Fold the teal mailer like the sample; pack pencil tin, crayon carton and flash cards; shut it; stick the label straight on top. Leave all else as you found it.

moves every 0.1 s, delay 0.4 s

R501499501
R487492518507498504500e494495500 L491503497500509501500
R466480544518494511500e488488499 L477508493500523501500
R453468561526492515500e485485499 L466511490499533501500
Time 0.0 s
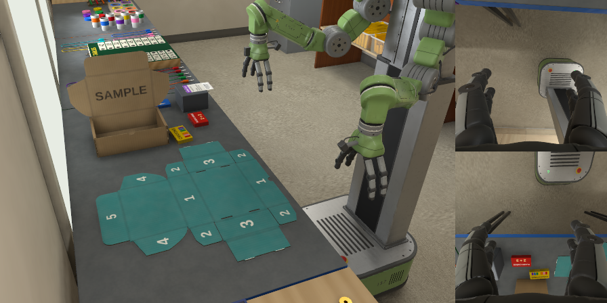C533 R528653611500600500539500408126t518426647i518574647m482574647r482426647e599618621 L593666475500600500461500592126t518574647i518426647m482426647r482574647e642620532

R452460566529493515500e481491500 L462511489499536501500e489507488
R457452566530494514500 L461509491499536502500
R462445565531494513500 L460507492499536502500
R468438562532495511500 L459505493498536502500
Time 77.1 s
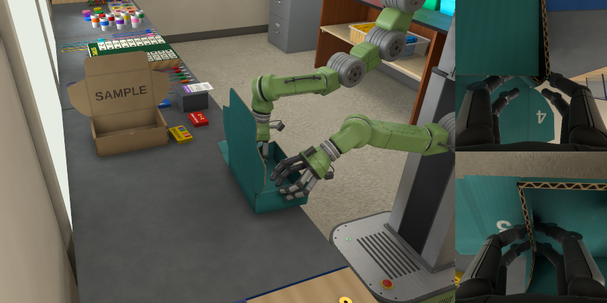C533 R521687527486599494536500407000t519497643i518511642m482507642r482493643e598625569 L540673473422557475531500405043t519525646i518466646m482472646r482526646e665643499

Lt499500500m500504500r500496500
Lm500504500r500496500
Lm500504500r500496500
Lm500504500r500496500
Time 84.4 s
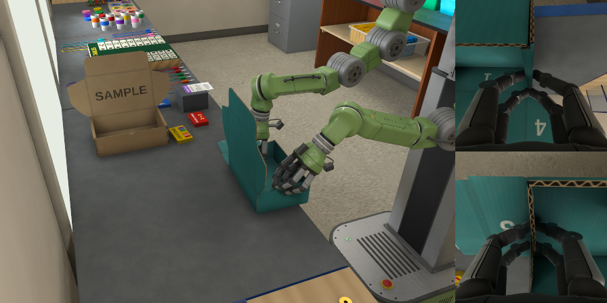C533 R521687530485599494536500407000t519498643i518511642m482507642r482493642e598625570 L540673473437575479531500405005t519508644i518487643m482492647r482502646e655639497

Lt500518501i500482502m500483499r500525500
Lt499522502i500477503m500479500r500530500
Lt499521501i500477502m500479500r500526500
Lt500520501i500478501m500480500r500521500
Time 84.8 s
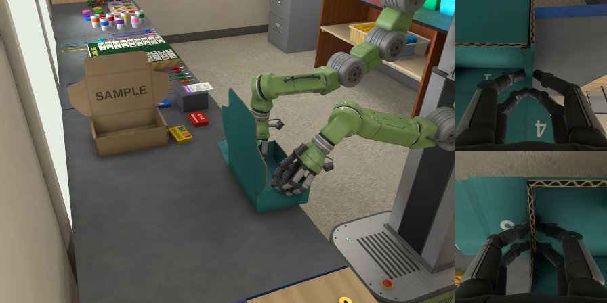C533 R521687530485599494536500407000t519498643i518511642m482507642r482493642e598625570 L540673473438575480531500405010t519510644i518485644m482490647r482504646e654639497

Lt500519500i500479500m500480500r500518500
Lt500519500i500480500m500481500r500518500
Lt500515500i500484500m500483500r500516500
Lt500508500i500492500
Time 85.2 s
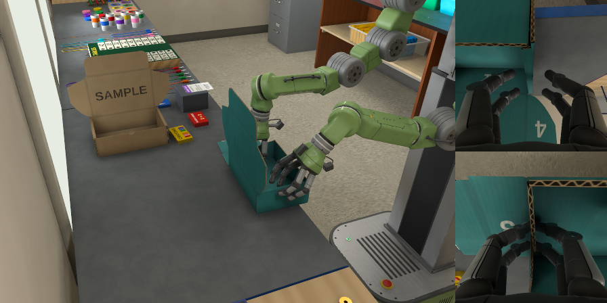C533 R521687530485599494536500407000t519498643i518511642m482507642r482493642e598625570 L540673473438576480531500405054t518533646i518463647m482470647r482531646e654639497

Li500498500
Li500502500
Li500504500
L501493501502500496500i500505500
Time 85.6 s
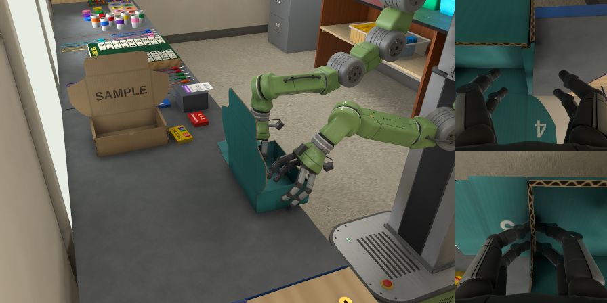C533 R521687530485599494536500407000t519498643i518511642m482507642r482493642e598625570 L540673473438576480531500405101t518556647i518439647m482447647r482552647e654638497

Re499500500 L501481502504500487500e474488495
L500473506506500481500
L498474511507501479500
L497479517507501478500
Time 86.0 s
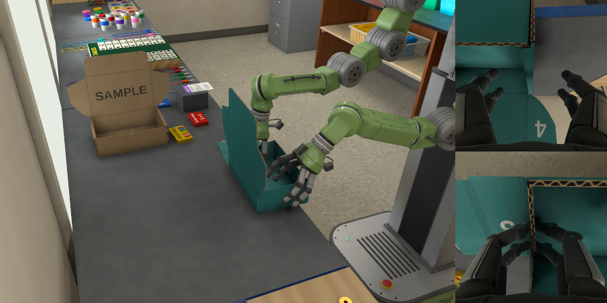C533 R521687530485599494536500407000t519498643i518511642m482507642r482493642e598625570 L540673473438576480531500405104t518558647i518438647m482442647r482558647e654639497

L495482522506500478500
L492487529506500478500
L488492537507500479500
L487502537506500481500
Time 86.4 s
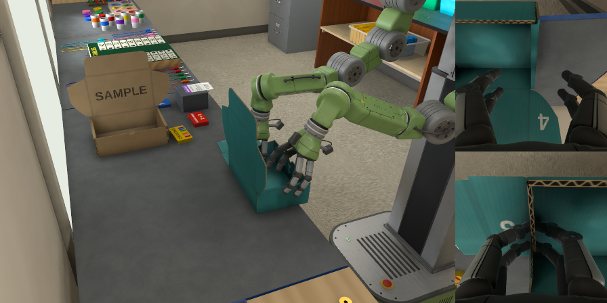C533 R521687530485599494536500407000t519498643i518511642m482507642r482493642e598625570 L540665475456589486531501405101t518558647i518441647m482442647r482558647e641631495

L490515531505500485500
L494530520503500491500
L498540507
L501545499
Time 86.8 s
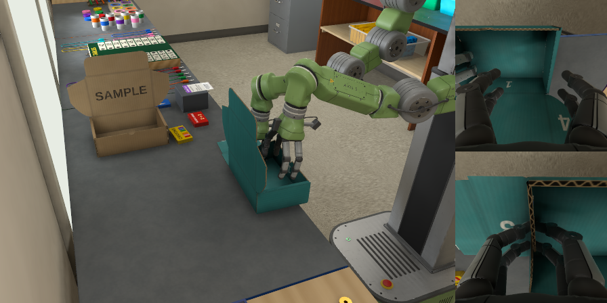C533 R521687530485599494536500407000t519498643i518511642m482507642r482493642e598625570 L537660487485599495531500405101t518558647i518441647m482442647r482558647e622614496

L503544496
L502537497
L501527498
L500519499
